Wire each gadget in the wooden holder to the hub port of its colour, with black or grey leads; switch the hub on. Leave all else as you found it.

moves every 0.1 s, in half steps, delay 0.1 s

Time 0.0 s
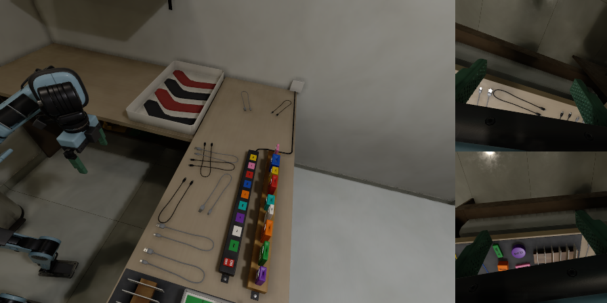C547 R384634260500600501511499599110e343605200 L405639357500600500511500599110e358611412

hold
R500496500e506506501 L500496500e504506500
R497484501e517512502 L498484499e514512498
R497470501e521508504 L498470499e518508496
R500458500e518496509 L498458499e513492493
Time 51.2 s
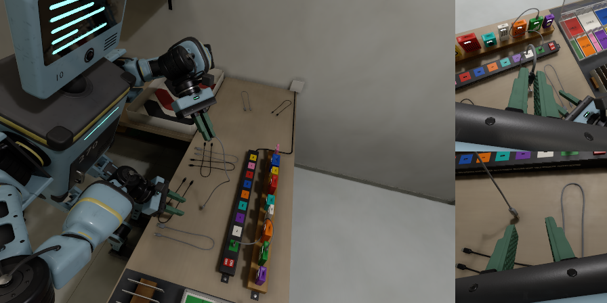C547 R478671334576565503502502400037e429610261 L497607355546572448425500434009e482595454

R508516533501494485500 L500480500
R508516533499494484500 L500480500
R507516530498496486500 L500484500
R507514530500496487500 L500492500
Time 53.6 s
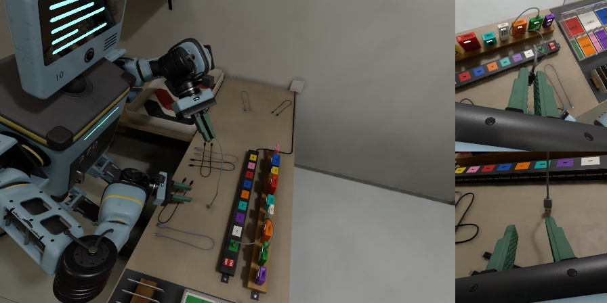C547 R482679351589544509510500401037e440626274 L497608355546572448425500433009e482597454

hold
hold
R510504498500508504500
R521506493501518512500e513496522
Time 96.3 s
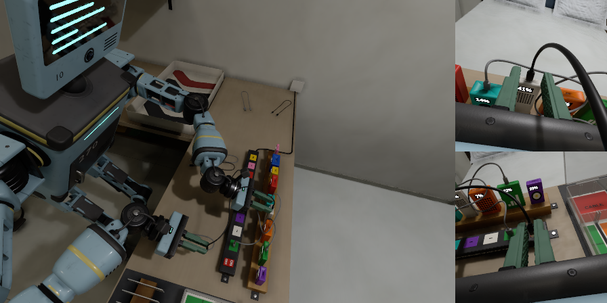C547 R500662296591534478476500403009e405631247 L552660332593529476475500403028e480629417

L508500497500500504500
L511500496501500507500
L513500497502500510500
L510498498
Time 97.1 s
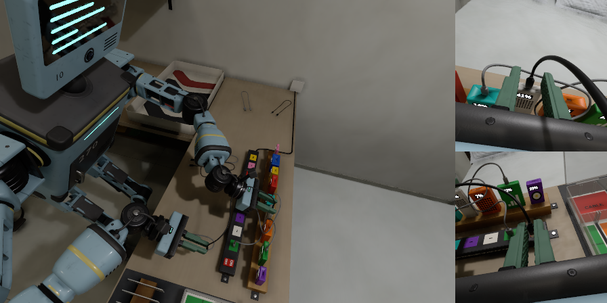C547 R500662296591535478476500403009e405631247 L555660331590536477476499403028e479628415

hold
L500500500500500500472
hold
hold
hold
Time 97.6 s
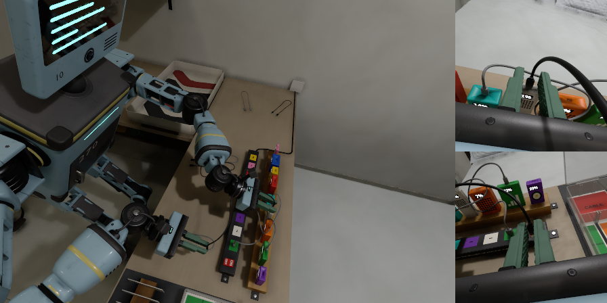C547 R500662296591534478476500403009e405631247 L555660331590536477475499403010e479628415

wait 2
L500506500
L500512500
L500518500501500503500
L500524500503500508500
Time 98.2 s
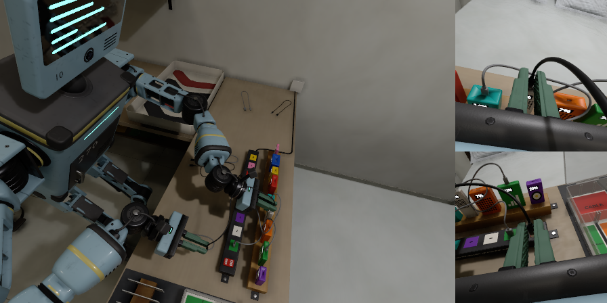C547 R499661297591534478476500403009e405631247 L555660331591535477475499403009e479629415

L500528500504500513500
L500530500504500513500
hold
hold
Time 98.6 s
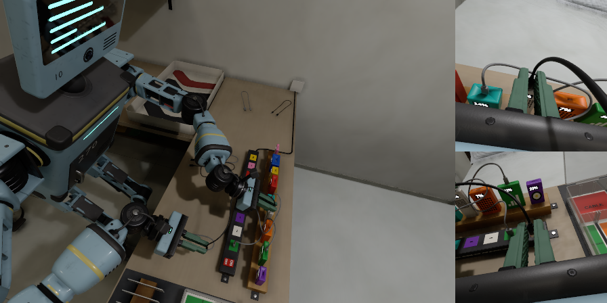C547 R499661297591534478476500403009e405631247 L555660331589539477475499403009e479628414

L500528500500500500500
L500528500498500495500
L500526500497500492500
L500526500499500493500
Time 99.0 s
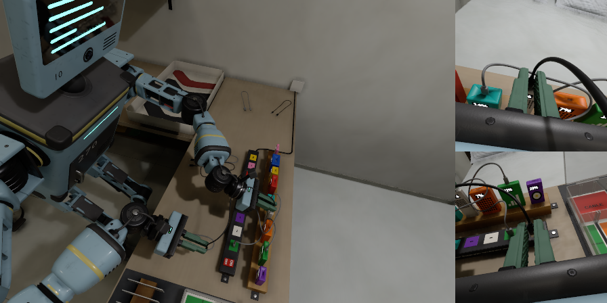C547 R499661297591534478476500403009e405631247 L555660331591534477475499403009e479630415

L500528500501500503500
L500528500503500513500
L500528500504500513500
hold
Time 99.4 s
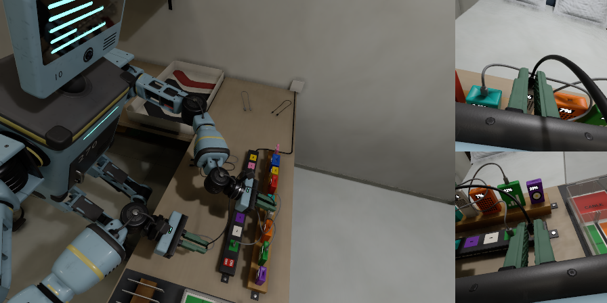C547 R499661297591534478476500403009e405631247 L555660331592533477476499403009e479630415

hold
L500522500502500505500
L500516500501500503517
L500510500
L500496500500500500500
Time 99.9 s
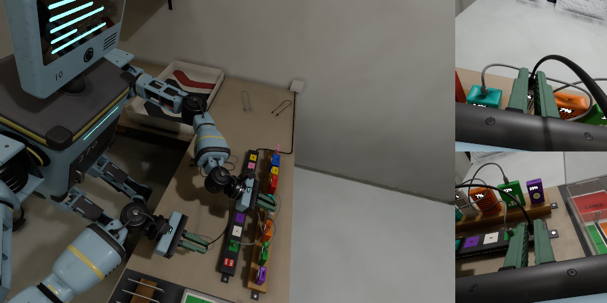C547 R500662297591535478476500403009e405631247 L555661331591533477476500403022e479630415

L495492502
L489492504e504488509
L478492509
L463488515
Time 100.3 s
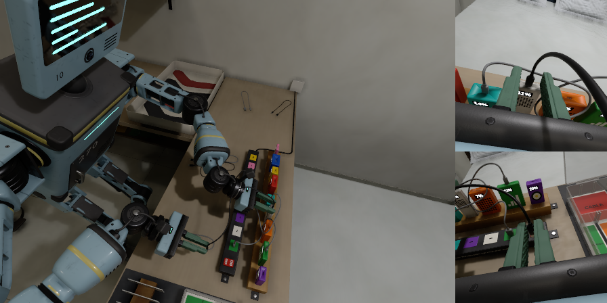C547 R500662296591534478476500403009e405631247 L553660332591533477475500403026e480628417

R502502505 L453488532504500506500
R503506508 L449490553504502513500
R504510513 L448494572507502521500
R505512516 L448496586509502527500
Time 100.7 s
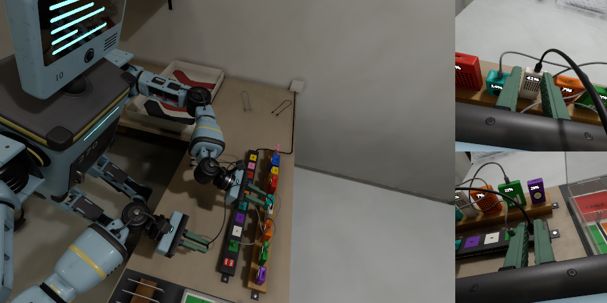C547 R500662298591534478476500403009e407632248 L542657340589540477475500403026e484625431

R505512516 L448498590510502530500e511470590
R505512516 L446498594509502531500
R505510516 L446496594509502531500
R507512517 L445498596509502531500
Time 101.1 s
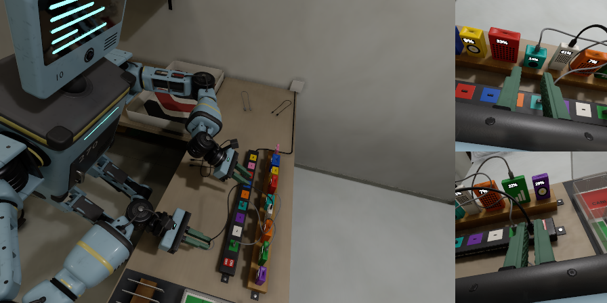C547 R501665301591534478476500403009e410634250 L530657360578559478473500404026e485619451

R508512520 L443496595510502530500
R509516522 L443496595512504530500
R511520528 L443494596511504532500
R512522535 L443496595509502531500
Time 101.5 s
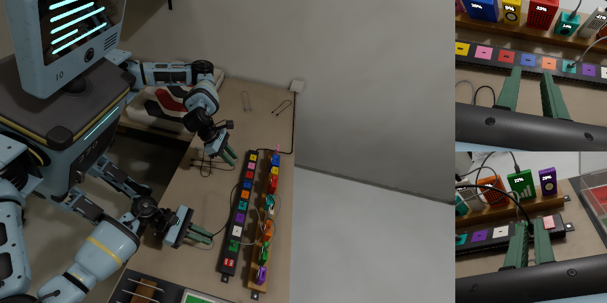C547 R503668306591535478476500403009e415637253 L518655380562576481470501405026e481615470

R512524538 L443496596509502531500
R513524536 L443494595510502530500e464480576
R513524536 L444492593510502530500
R512522533 L448494586508504529500
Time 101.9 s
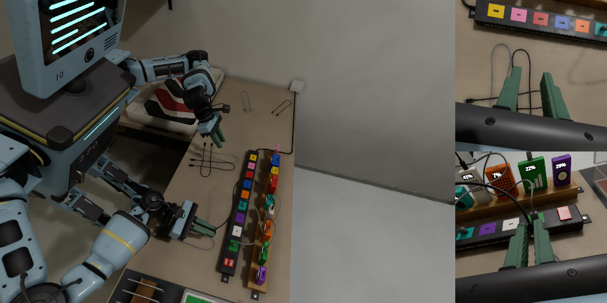C547 R506673314591535478476500403009e421642260 L505654401544589486468501405026e473612487

R510516525 L461496565506502523500
R504510518 L474496543505500516500
R501506507 L488498519
hold
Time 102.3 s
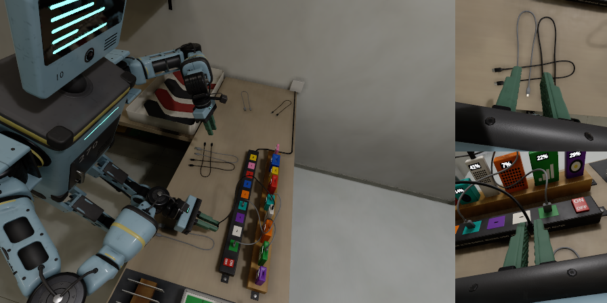C547 R508676319591535478476500403009e424644263 L497653414531595489467500406026e468612495

hold
L500500500
hold
hold
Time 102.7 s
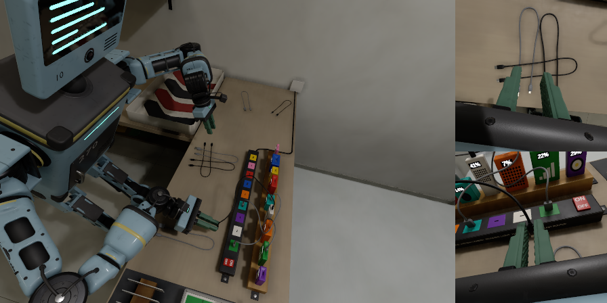C547 R508676319591535478476500403009e424644263 L497653414530595489467500406026e468612495

R515502501495500502500e515490510
R531506505487500504500
R552510508479502510500
R563512509475502510500
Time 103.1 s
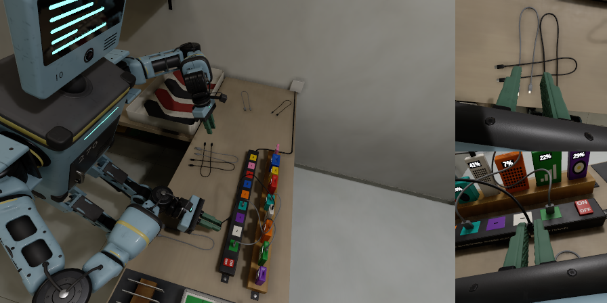C547 R512677320590535475476493403009e429643268 L497653414530595489467500406026e468612495

R555512505480500508500
R538514499488500505500
R524510496
R513508497
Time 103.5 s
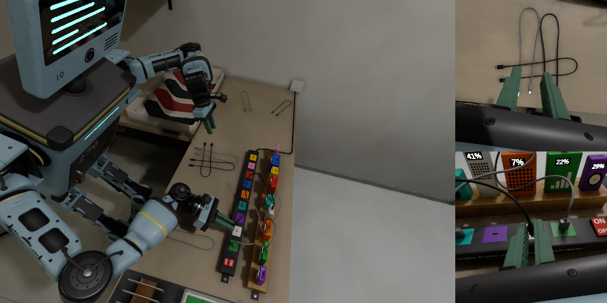C547 R523680320588536470476479405009e435642274 L497653414530595489467500406026e468612495

R509508500
R509508500
R507508499
R506510496
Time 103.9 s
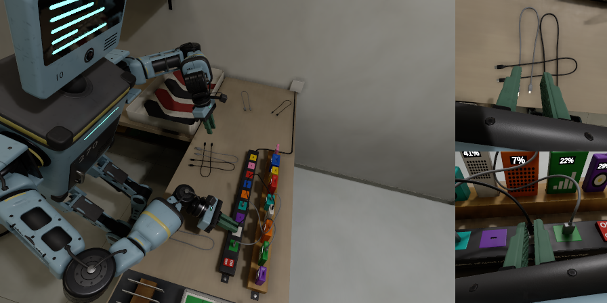C547 R525681320588536470476479405009e435643275 L497653414530595489467500406026e468612495

hold
R506512496
R509510496
hold
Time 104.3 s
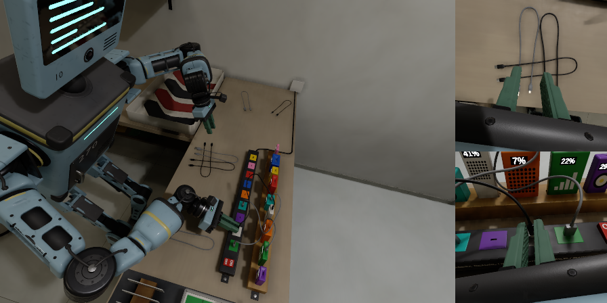C547 R526682320588536470476479405009e435643275 L497653414530595489467500406026e468612495

R507510499501500498500
R506510505500498496500
R504510511498498495500
R501510512500498496500
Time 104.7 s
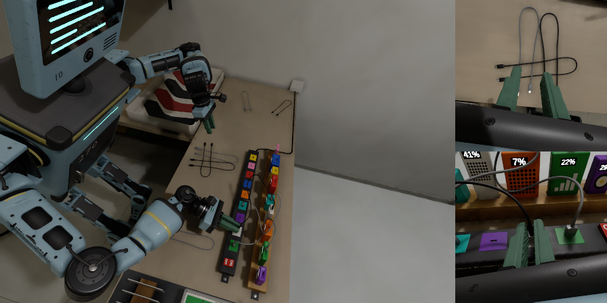C547 R526682321589533470476479405009e436644276 L497653414530595489467500406026e468612495

R498510508511498496500
R498510504522498496500
R496512503529498496500
R497514501526498497500
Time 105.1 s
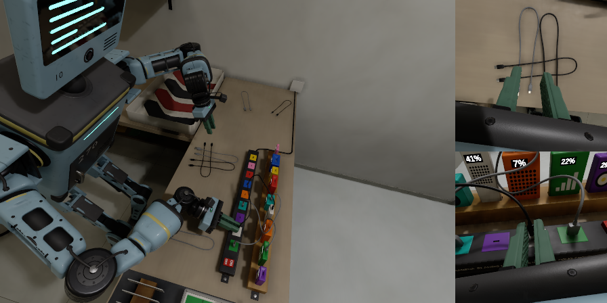C547 R526682320591531472474489404009e433646274 L497653414530595489467500406026e468612495

R497520501519498503500
R497526501511498510500
R497534501505498516500
R497538501505500521500
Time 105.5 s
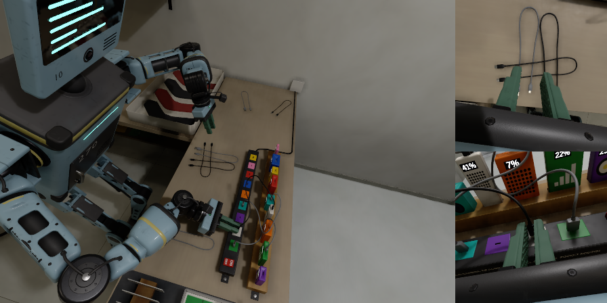C547 R526682320591533476475499403010e432646273 L497653414530595489467500406026e468612495

R497536501504500518500
R498534499504498511500
R497534501499498497500e498510504
R497534501496500487500
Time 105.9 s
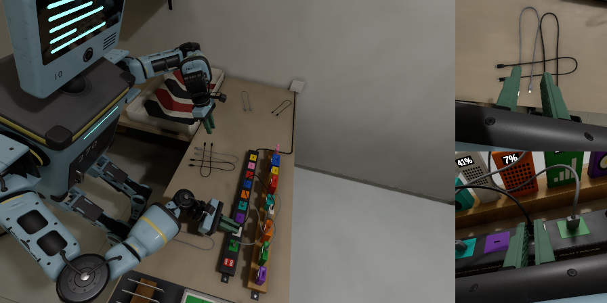C547 R526683320590536477475500403010e432646273 L496653414530595489467500406026e468612495

R497530501496500482500
R497526501495500484500
R497526501497498492500
hold
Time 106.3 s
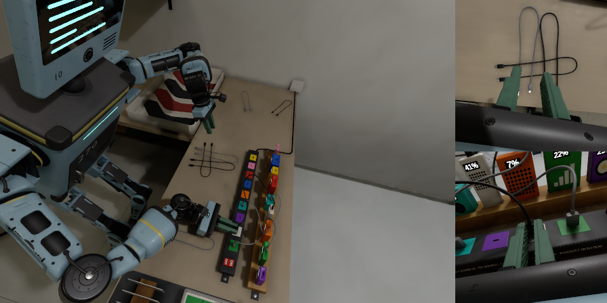C547 R526684320595518475475500403010e431651274 L496653414530595489467500406026e468612495

hold
hold
R500522500
R500516500500500504517
R500510500499500502500
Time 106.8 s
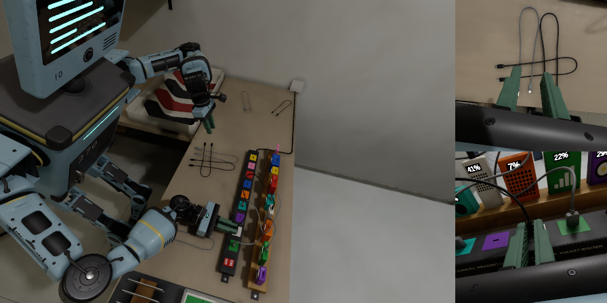C547 R525684320595518475475500403011e430651274 L497653414530595489467500406026e468612495

R500504504500498500500
R500502509
R494498508
R480494508
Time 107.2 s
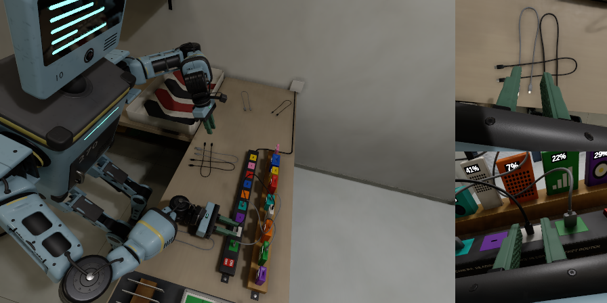C547 R525684320595518475475499403026e430651274 L497653414530595489467500406026e468612495

R467486508
R454474511
R447462512 L500500500500500500495
R445452508502500505500 L496502498501500503500
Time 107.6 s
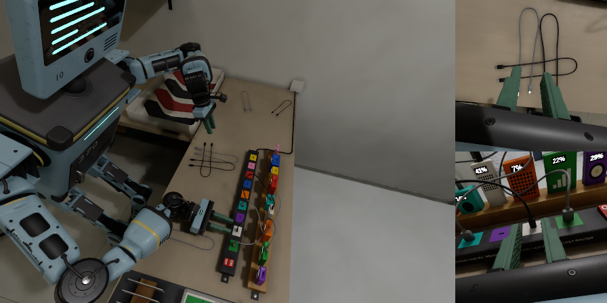C547 R517680322595518476475499403026e428650270 L497653414530595489467500406026e468611495

R442448500504498513500e488464467 L493502496502498505500
R438452485506498528500 L488502492504496511500
R436462472508498542500 L481502488504494515500
R435468465511496550500 L476504486504492520500
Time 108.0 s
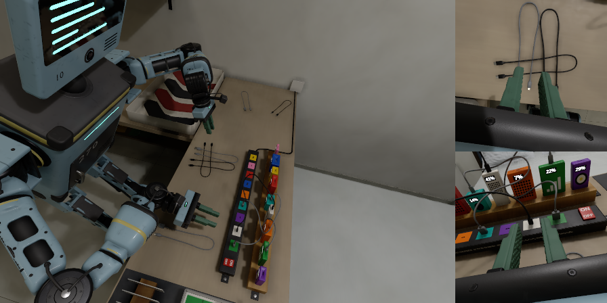C547 R504669321592533478477499403026e423640261 L495654412525597491469499405021e470611492

R430468461511494555500 L473504482504490520500
R429468460510496556500 L475504483505490521500
R429468460512496557500 L474504485505492521500
R427466459513496558500 L474504485504492522500
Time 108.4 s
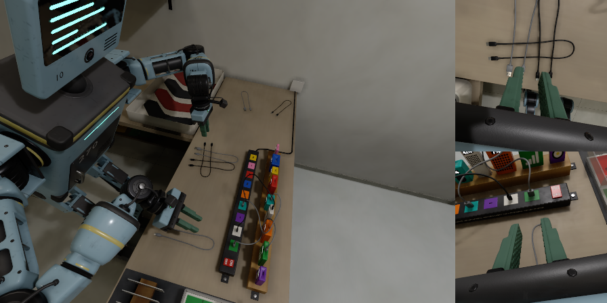C547 R488662312572568485481498402026e414627250 L489654409510599496476498403021e474611486

R428466461512496557500 L473504482503490521500e513494475
R435468465510496552500 L471512481504490522500
R444472469510496543500 L470526480504490522500
R464482482508498529500 L464550478505490525500
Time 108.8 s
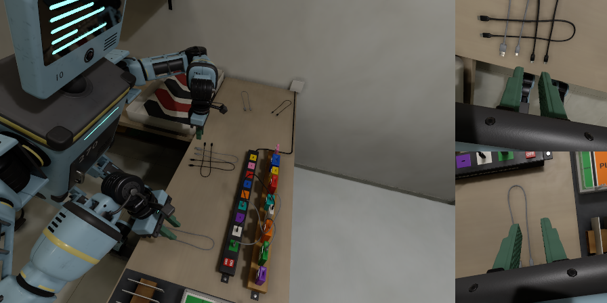C547 R473655304540591493485499401026e407618246 L483656405493600499483497401021e477612480

R484490492504500513500 L462568474505488525500
R495496497502500505500 L460578473505488525500
L462576474505490525500
L471560481504492520500
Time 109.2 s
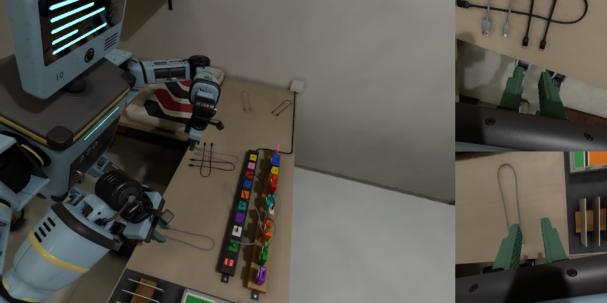C547 R470653303531595496486500401026e406617245 L475671399474597501492499400021e480622474

L481538488503494513500e503518490
L491518496
hold
L500500500
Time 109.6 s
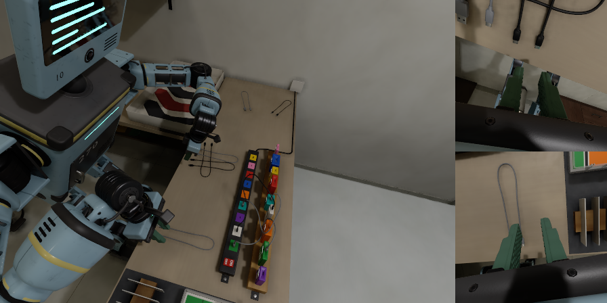C547 R470653303531595496486500401026e406617245 L471678397466594502495500400021e480624472

hold
hold
L505508498
L512518499
L519530498
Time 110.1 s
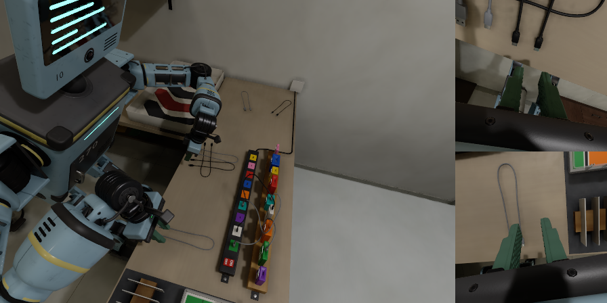C547 R470653303531595496486500401026e406617245 L473680397466594502495500400021e480625472

L524538496499500502500
L522540496
L516536495
L508528497
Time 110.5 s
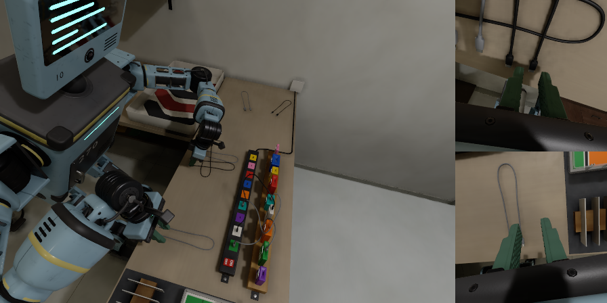C547 R470653303531595496486500401026e406617245 L477688396465594501495500400021e480629470

L503524499
L500516500
L500510500
hold
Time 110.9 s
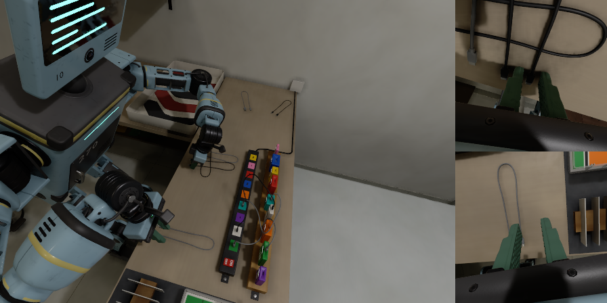C547 R470653303531595496486500401026e406617245 L478692396466594501495500400021e480631469

hold
L500502500500502500500
L500502500500502500479
hold
hold
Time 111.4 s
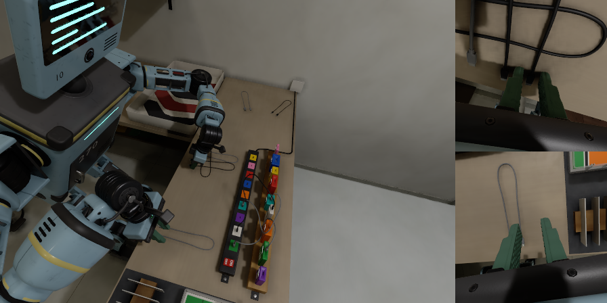C547 R470653303531595496486500401026e406617245 L478692396466594501494499400015e480631469

hold
L499500502
L499494502
L500484500
